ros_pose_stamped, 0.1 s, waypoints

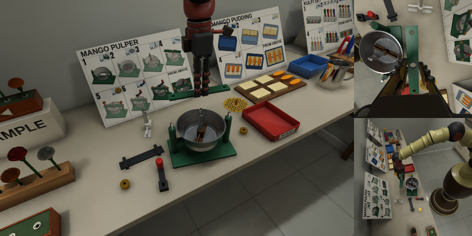R 733 -73 171, -1 0 -100, 98 -17 -1, 31. Base. Camera 256 168 506, 72 -24 -65, -37 -93 -7
pose: {position: {x: 0.7327, y: -0.0731, z: 0.1711}, orientation: {x: -0.766, y: -0.643, z: 0.004, w: 0.003}}
gripper: {position: 0.0312}
base: {forward: 0.0000, left: 0.0000, turn_left: 0.000}

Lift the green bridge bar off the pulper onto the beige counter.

pose: {position: {x: 0.7616, y: -0.0827, z: 0.0844}, orientation: {x: -0.768, y: -0.641, z: -0.003, w: -0.001}}
gripper: {position: 0.0217}
base: {forward: -0.0004, left: 0.0002, turn_left: 0.000}
